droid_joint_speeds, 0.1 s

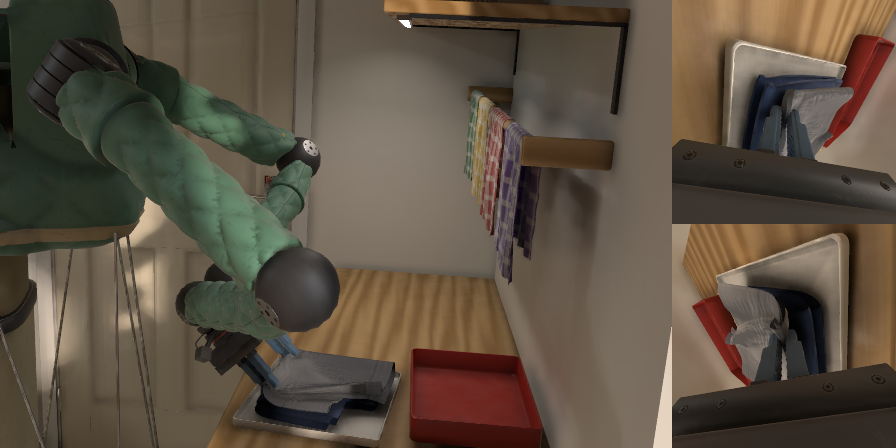R joints 57 45 -125 135 -5 -103 41, 418 -210 857, 66 -26 -71, -65 27 -71, 8. L joints 68 20 -127 125 -2 -81 20, 477 -64 857, 66 -27 -70, 65 -26 71, 9. Torso joints 872. Base. Camera 251 -1641 1529, 19 95 -23, 98 -18 5

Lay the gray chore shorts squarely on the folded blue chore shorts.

[-0.07, 0.03, 0.08, 0.00, -0.05, 0.03, -0.11, 0.96, -0.02, 0.02, -0.01, 0.02, -0.02, -0.04, 0.03, 0.95, 0.000, 0.000, 0.000, 0.00]
